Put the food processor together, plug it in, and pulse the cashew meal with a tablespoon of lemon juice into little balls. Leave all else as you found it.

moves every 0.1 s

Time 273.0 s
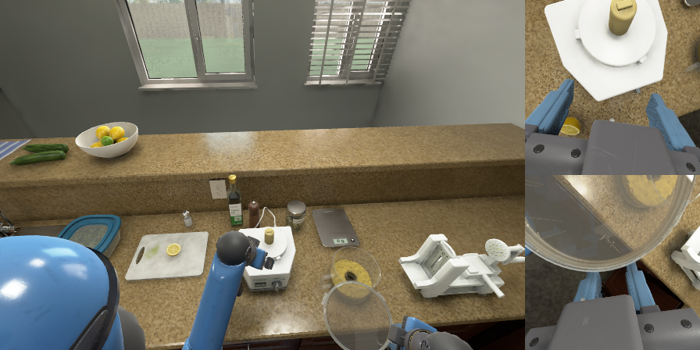C538 R584666297514591538548460578033e552659214 L496660349519588543591500458094e458659268 E525538

hold
hold
hold
R510501491499505501500 L503497503501506503460
R521502481498512502500 L507493506502512505460
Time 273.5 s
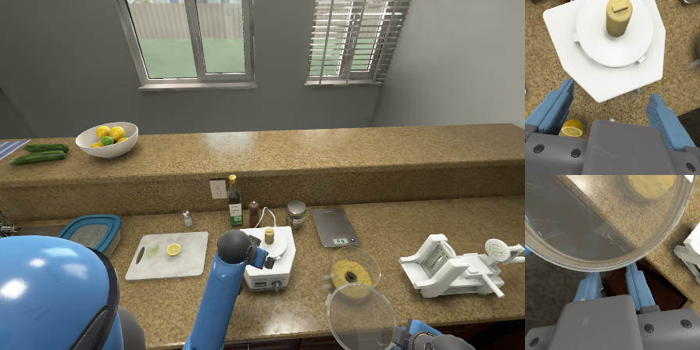C538 R587667294516592536553461575033e552659213 L497659350520588543588503452094e459659269 E525538

R529503473497517503500 L510489509503517507460
R536504466496521504500 L512488512504521509463
R538504463497524504500 L513488516505522510500
R538503462497524503500 L513487519505522510500
R539502463498524502500 L513487522506521510500
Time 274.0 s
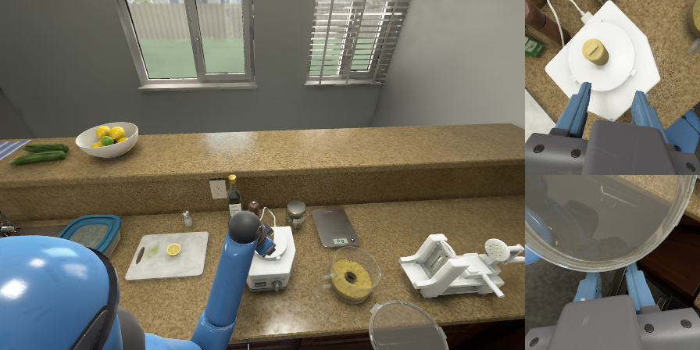C538 R607669275522595523582469548033e550659213 L503652359521588542560522423053e465657282 E525538

R540500464500524501500 L513488525506521510500
R541499462501525501500 L513489529505522510500
R541498461501525501500 L512490532504521510500
R541497459502524500500 L510491534503521511500
R540496457502524499500 L508493535503521513500
